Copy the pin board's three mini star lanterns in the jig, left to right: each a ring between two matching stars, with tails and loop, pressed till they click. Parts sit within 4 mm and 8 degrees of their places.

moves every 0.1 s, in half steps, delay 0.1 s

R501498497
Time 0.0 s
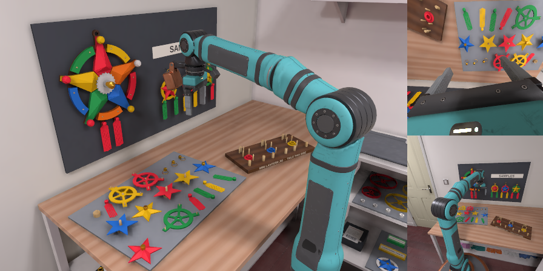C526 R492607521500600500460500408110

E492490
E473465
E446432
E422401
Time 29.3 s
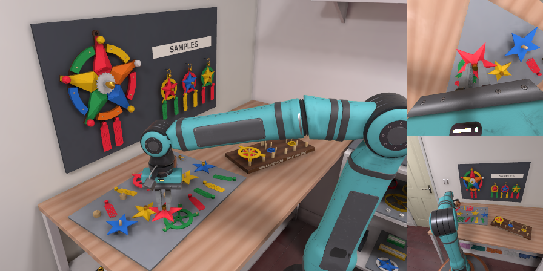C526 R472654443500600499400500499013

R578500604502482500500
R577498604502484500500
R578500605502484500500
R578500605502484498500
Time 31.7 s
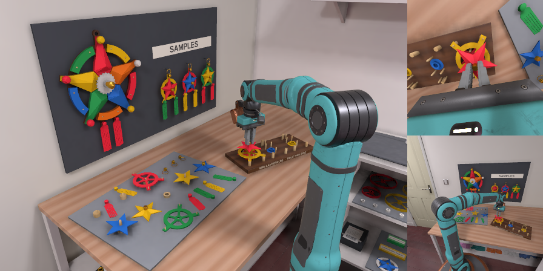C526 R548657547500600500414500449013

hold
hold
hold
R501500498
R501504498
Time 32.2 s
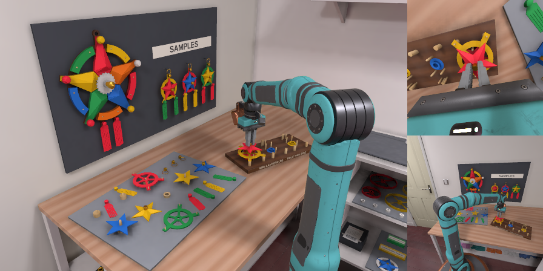C526 R548658547500600500414500450013

R501510498
R501512498
R501514498
R501512498
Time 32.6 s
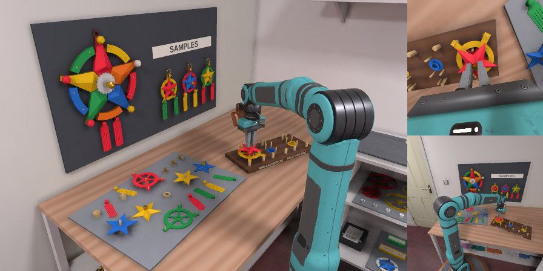C526 R548660547500600500414500450013

R502512497
R502510497
hold
hold
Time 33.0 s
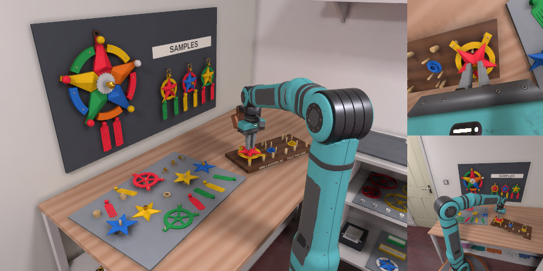C526 R548663547500600500414500450013

hold
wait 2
R501508498
R501518498
R501528498
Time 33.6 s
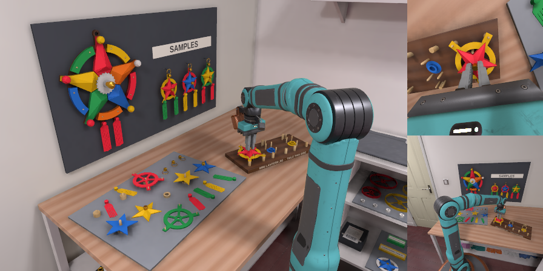C526 R548664547500600500414500450013

R501534498
R501536498
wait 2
R501516498
R501500498
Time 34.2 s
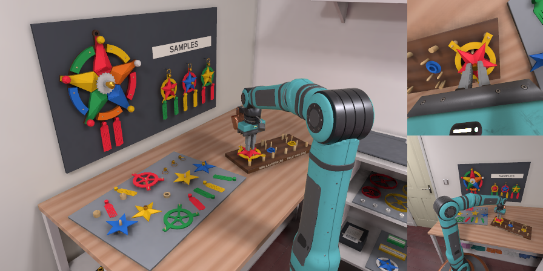C526 R548664547500600501414500450013

R501498498
R501498498498500499513
R500498496
hold
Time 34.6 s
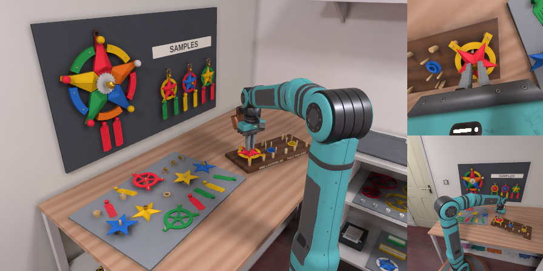C526 R548664547500600500414500450025

hold
hold
R501496498
hold
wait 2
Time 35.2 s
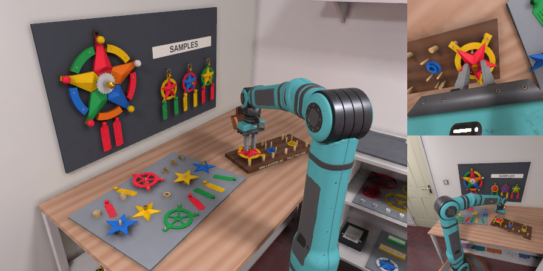C526 R548664547500600500414500450026

R498482492
R494466483502502501500
R486464469502510501500
R480476458500522500500
R479488459500534500500
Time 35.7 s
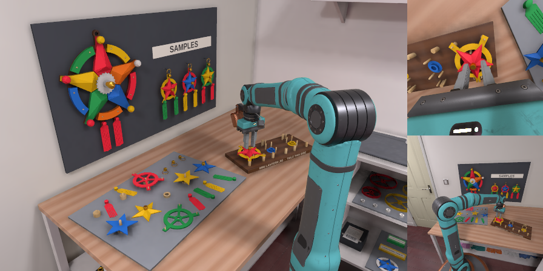C526 R546659544500600500412500453026

R483492467500540500500
R488494473500544500500
R489496477500544500500
R490496476500544500500
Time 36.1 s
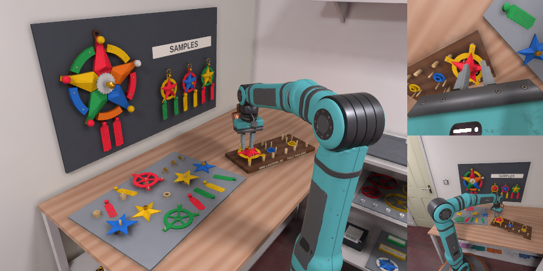C526 R543658538500600500403500477026

R491496476500544500500
R489496476500544500500
R489496477500544500500
R490498476500544500500
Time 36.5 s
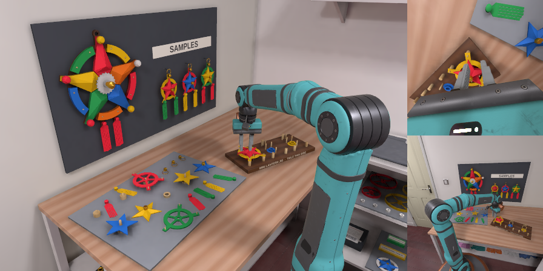C526 R541658534500600500400500505026

R490498477500544502500
R490498475500544502500
R488496476500544500500
R489496476500544500500
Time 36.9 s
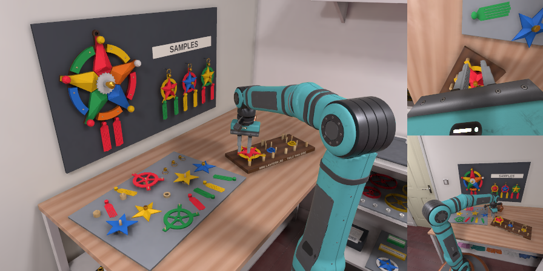C526 R539658530500600500405500533026

R490498478500544500500
R490498478500544500500
R489498476500544500500
R489498476500542500500
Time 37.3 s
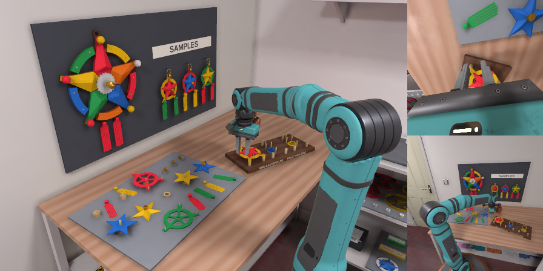C526 R537658527500600500418500558026

R489500476500542500500
R490500477500544500500
R490500479500544500500
R490500478500544500500
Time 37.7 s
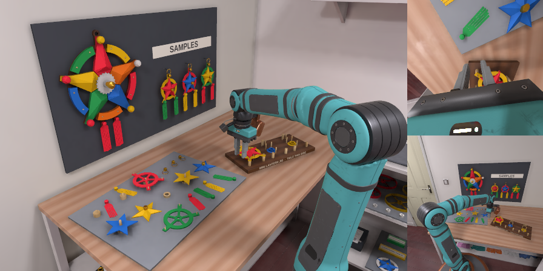C526 R535658523500600500438500578026

R490502477499544502500
R489504476499544502500
R492504477500544500500
R490504478500544500500
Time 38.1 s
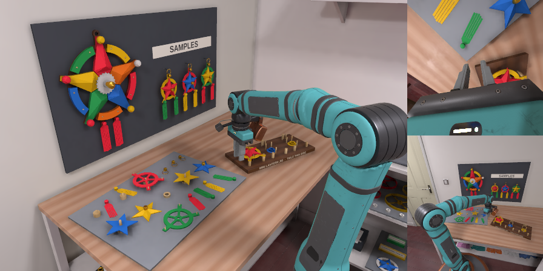C526 R532659518500600500465500594026

R491504479500544500500
R490506478500544500500
R490508479500544500500
R493510481500544500500
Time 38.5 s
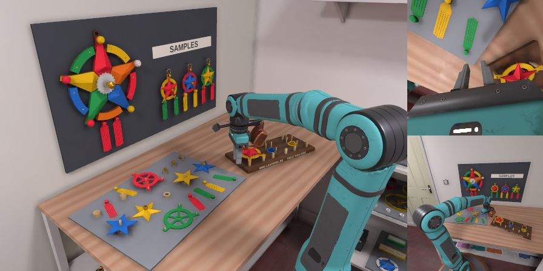C526 R531660515500600500489500599026

R493512481500544502500
R492516480500542502500
R491520481500542500500
R491528481500534500500
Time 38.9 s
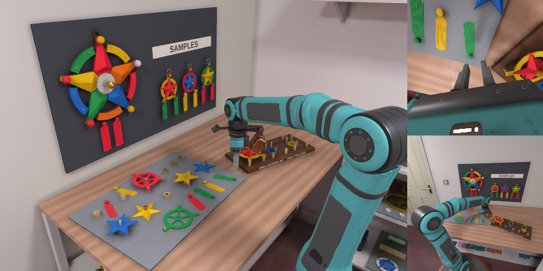C526 R529663512500600500517500599026

R493534485500526500500
R497536488
R498532494500506500500
R501520497
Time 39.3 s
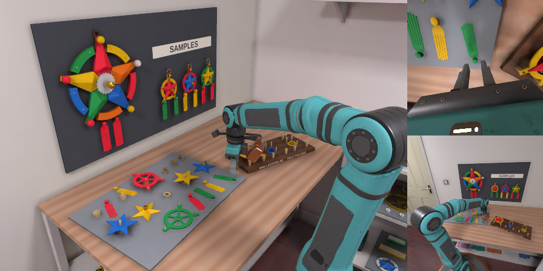C526 R528670509500600500532500595026

hold
R501500497
hold
hold
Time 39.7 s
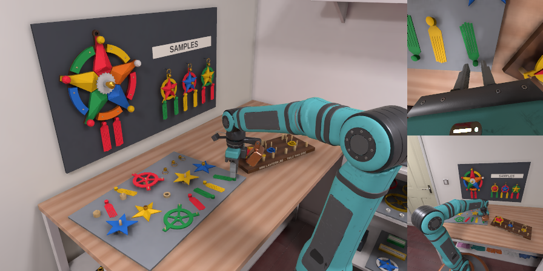C526 R528671509500600500532500595026

R500506500
R500516500
R499524498
R499524498
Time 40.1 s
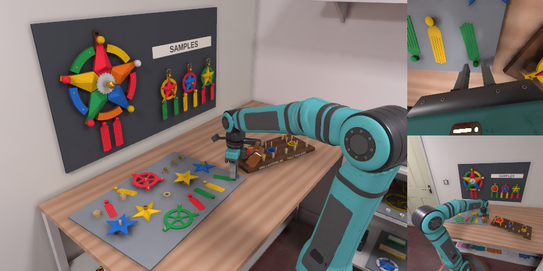C526 R527673510500600500532500595026

R499516498
R502508499
hold
hold
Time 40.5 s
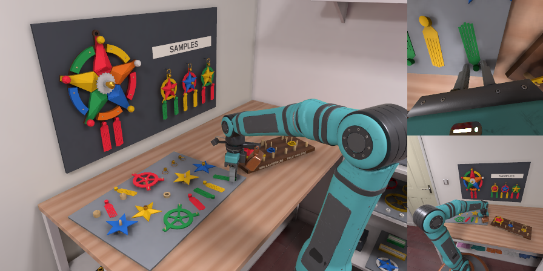C526 R527677509500600500532500595026

hold
R499498498500500500483
hold
hold
R502498499
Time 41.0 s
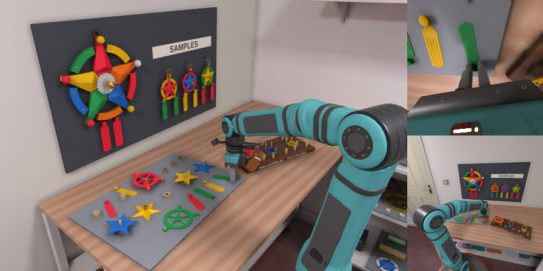C526 R527677509500600500532500595013

hold
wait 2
R501478497
R502458499
R505438503500498500500
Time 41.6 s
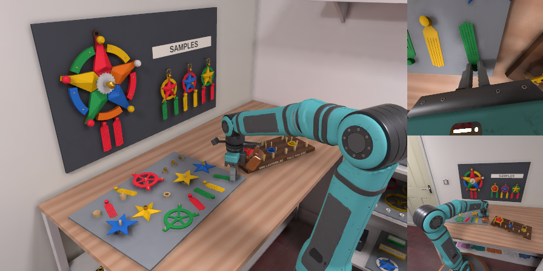C526 R527674509500600500532500595012

R509432508500496500500
R511442509500484500500
R511456509500470500500
R511474509500460500500
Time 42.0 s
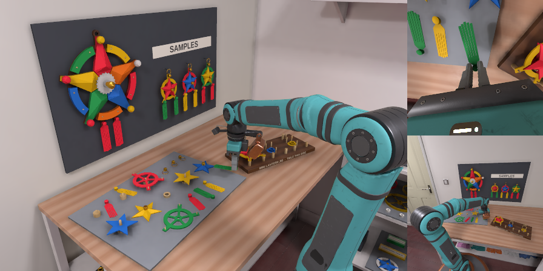C526 R529663511500600500523500597012

R510482508500458500500
R509486507500458500500
R509486507500458500500
R508488508502456500500
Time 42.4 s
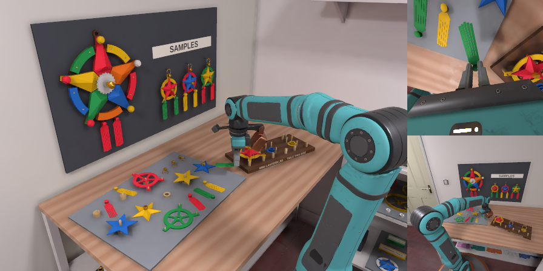C526 R530660513500600500496500600012

R510490508502456500500
R509490507502458500500
R511490508500458500500
R510492509500458500500
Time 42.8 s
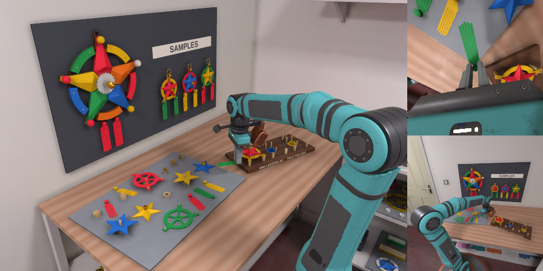C526 R532659514500600500469500595012

R511492510500456500500
R511494509500456500500
R511494510500458500500
R511494509500458500500
